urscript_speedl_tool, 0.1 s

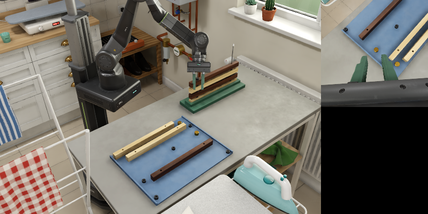R 146 906 1349, -5 82 -58, -100 0 9, 27. Base. Camera 1146, -2 60 80, 100 4 0

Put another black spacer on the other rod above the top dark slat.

speedl(in_tool([0.083, -0.133, 0.189, -0.36, 0.08, 0.39]), a=5)
rq_move(193)
set_base([0.000, 0.000, 0.00])
